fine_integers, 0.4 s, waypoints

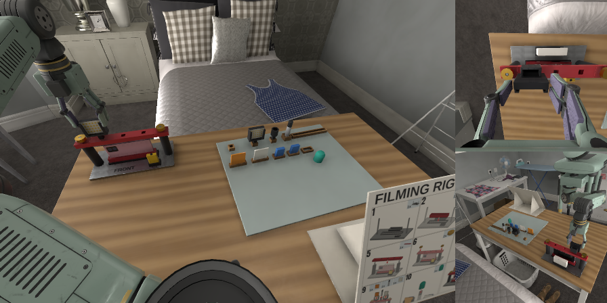R 760 290 199, 0 0 -100, 1 -100 0, 68. Base. Head -12 46. Camera 236 -16 531, 68 -14 -72, -20 -98 0
76040,28969,19923,-31395,-228,-54,6834,0,0,0,-2024,7978

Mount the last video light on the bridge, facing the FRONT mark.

75814,22170,23498,-31397,-360,-38,7232,-7,-45,-1,-2103,7959
